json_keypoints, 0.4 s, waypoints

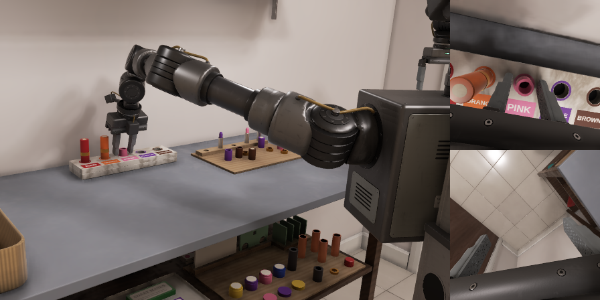R 572 -311 263, 0 0 -100, 0 100 0, 110. L 596 675 49, 26 14 -96, 48 -88 0, 37. Base. Camera -761 623 460, 94 -18 -29, -17 -98 5
{"right": {"points": [571.9, -311.2, 382.9, 571.8, -376.3, 262.9, 571.8, -246.3, 262.8]}, "left": {"points": [565.2, 657.6, 163.7, 609.9, 649.5, 48.9, 582.5, 700.0, 49.1]}, "base": [0.0, 0.0, 0.000]}

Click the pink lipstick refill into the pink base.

{"right": {"points": [571.8, -311.5, 382.9, 571.7, -376.5, 262.9, 571.7, -246.5, 262.9]}, "left": {"points": [569.1, 647.7, 197.2, 612.5, 641.4, 82.5, 587.9, 687.8, 82.6]}, "base": [0.1, 0.0, -0.001]}
